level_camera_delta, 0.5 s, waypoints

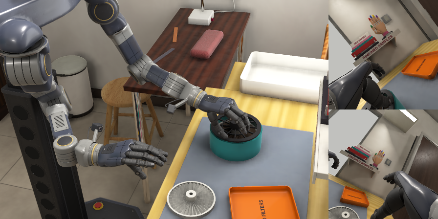R -76 792 883, 80 57 -16, 52 -81 -26, 96, tips 15 -12 123, 21 106 124, 4 106 125, -13 107 122, -28 104 102. L 167 844 1079, 52 79 -32, -67 61 43, 65, tips 16 -7 124, 24 -87 125, 6 -87 125, -10 -41 66, -21 -39 59. Base. Camera 972, -3 57 82, 100 6 0

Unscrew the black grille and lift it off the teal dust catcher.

R501500499500500500500 L600500521499500500506t501505500i500500500m500500500l500500500 B500500500
